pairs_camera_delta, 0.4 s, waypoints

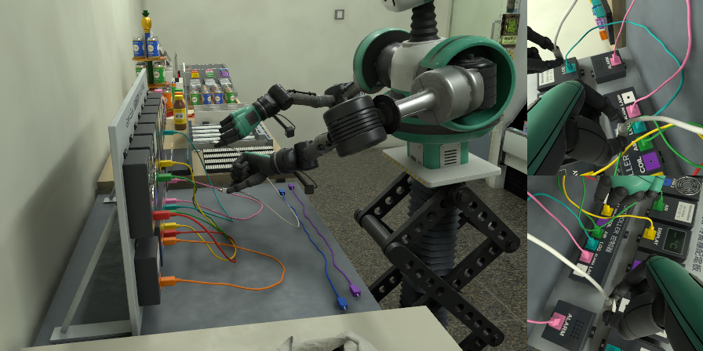R -126 -94 1444, -82 44 38, -23 36 -91, 3, tips 14 34 124, 16 59 126, 7 45 63, -10 43 55, -22 42 50. L -88 33 1309, -83 55 -14, 37 35 -86, 2, tips 13 -34 124, 21 -58 126, 7 -45 63, -10 -43 56, -22 -42 50. Base. Camera 1336, -1 -95 -32

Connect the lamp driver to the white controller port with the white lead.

R: position x=-45 y=-5 z=-17 rotation rx=-1.0 ry=-15.8 rz=-0.4 grip=-3 thumb thumb_x=+3 thumb_y=+21 thumb_z=-8 index index_x=+4 index_y=-22 index_z=-9 middle middle_x=+0 middle_y=+0 middle_z=+1 ring ring_x=+0 ring_y=+0 ring_z=+0 little little_x=+0 little_y=+0 little_z=+0 | L: position x=-71 y=+19 z=+66 rotation rx=-1.7 ry=+10.0 rz=+0.3 grip=-2 thumb thumb_x=+8 thumb_y=-20 thumb_z=-8 index index_x=-1 index_y=+21 index_z=-10 middle middle_x=+0 middle_y=+0 middle_z=+0 ring ring_x=+0 ring_y=+0 ring_z=+0 little little_x=+0 little_y=+0 little_z=+0
